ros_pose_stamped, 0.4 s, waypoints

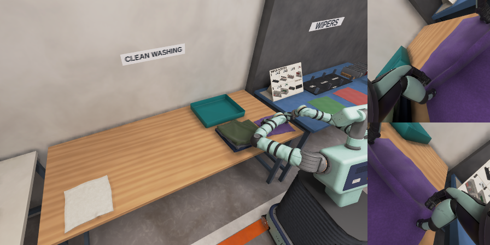R 645 -86 15, 0 0 -100, 99 14 0, 35, tips 12 15 105, 18 62 105, 4 62 105. L 619 118 14, 0 0 -100, -99 -13 0, 7, tips 14 -34 102, 17 -51 104, 4 -55 104. Base. Camera -318 1042 1064, 74 -18 -65, -25 -97 -2
right_pose: {position: {x: 0.6448, y: -0.0856, z: 0.0149}, orientation: {x: -0.656, y: -0.754, z: -0.002, w: 0.000}}
right_gripper: {position: 0.0349}
right_thumb: {thumb_x: 0.0124, thumb_y: 0.0147, thumb_z: 0.1047}
right_index: {index_x: 0.0177, index_y: 0.0621, index_z: 0.1054}
right_middle: {middle_x: 0.0037, middle_y: 0.0622, middle_z: 0.1052}
left_pose: {position: {x: 0.6185, y: 0.1178, z: 0.0136}, orientation: {x: -0.753, y: 0.658, z: 0.000, w: 0.003}}
left_gripper: {position: 0.0066}
left_thumb: {thumb_x: 0.0137, thumb_y: -0.0336, thumb_z: 0.1017}
left_index: {index_x: 0.0171, index_y: -0.0510, index_z: 0.1041}
left_middle: {middle_x: 0.0037, middle_y: -0.0547, middle_z: 0.1039}
base: {forward: 0.0000, left: 0.0000, turn_left: 0.000}

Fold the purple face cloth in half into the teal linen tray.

right_pose: {position: {x: 0.6452, y: -0.0861, z: 0.0131}, orientation: {x: -0.657, y: -0.754, z: -0.001, w: 0.001}}
right_gripper: {position: 0.0000}
right_thumb: {thumb_x: 0.0155, thumb_y: 0.0461, thumb_z: 0.0947}
right_index: {index_x: 0.0168, index_y: 0.0432, index_z: 0.1001}
right_middle: {middle_x: 0.0038, middle_y: 0.0521, middle_z: 0.1021}
left_pose: {position: {x: 0.6188, y: 0.1178, z: 0.0125}, orientation: {x: -0.753, y: 0.658, z: 0.001, w: 0.002}}
left_gripper: {position: 0.0269}
left_thumb: {thumb_x: 0.0128, thumb_y: -0.0193, thumb_z: 0.1048}
left_index: {index_x: 0.0182, index_y: -0.0593, index_z: 0.1055}
left_middle: {middle_x: 0.0037, middle_y: -0.0596, middle_z: 0.1054}
base: {forward: 0.0000, left: -0.0002, turn_left: 0.000}
